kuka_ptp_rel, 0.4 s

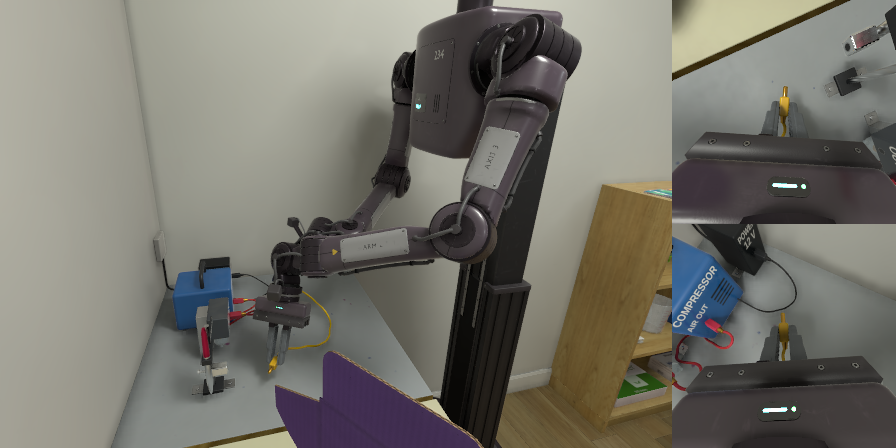R joints 6 2 -50 72 76 -56 32, 455 -151 885, 42 -47 -77, -79 -61 -6, 13. L joints 21 14 -51 69 -6 -79 115, 497 146 854, 21 37 -91, 89 -45 2, 13. Torso joints 935. Base. Camera 515 763 1371, -21 -92 -34, -98 22 2

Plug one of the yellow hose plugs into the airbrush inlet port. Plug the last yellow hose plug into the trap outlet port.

R: PTP_REL {A1 -1.97, A2 3.58, A3 -3.35, A4 8.98, A5 -20.51, A6 6.03, A7 3.55}
R: GRIP(0.0)
L: PTP_REL {A1 -2.38, A2 11.36, A3 -0.05, A4 12.98, A5 -9.58, A6 9.79, A7 -10.68}
L: GRIP(0.2)
